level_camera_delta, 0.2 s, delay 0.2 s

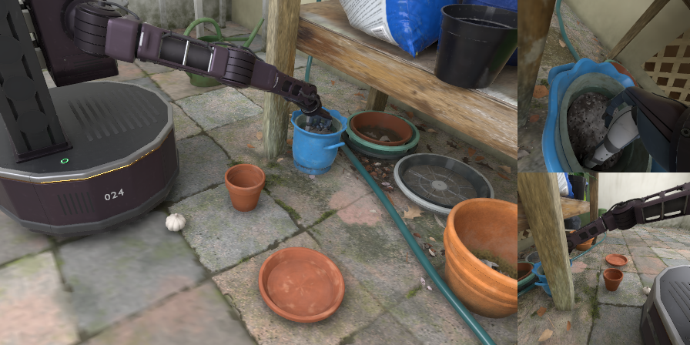R 216 658 1070, 0 100 0, 77 0 64, 61, tips 8 -11 103, 16 27 70, 3 99 103, -7 25 65, -15 29 52. Camera 789, 2 62 79, 100 -4 0

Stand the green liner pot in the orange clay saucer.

R500500500500500500520t499486493i500500500m501521489r500500500l500500500
